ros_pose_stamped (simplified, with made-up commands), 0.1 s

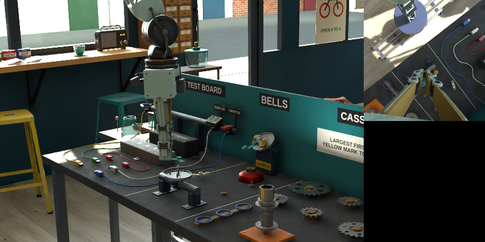R 604 -214 136, 1 0 -100, 71 70 1, 9. Camera -331 -1554 616, 58 78 -23, 80 -60 -3
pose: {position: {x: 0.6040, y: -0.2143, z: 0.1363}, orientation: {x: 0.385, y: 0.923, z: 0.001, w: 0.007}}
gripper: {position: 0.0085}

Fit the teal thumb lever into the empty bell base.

pose: {position: {x: 0.5802, y: -0.2128, z: 0.1303}, orientation: {x: 0.287, y: 0.958, z: -0.002, w: 0.001}}
gripper: {position: 0.0003}
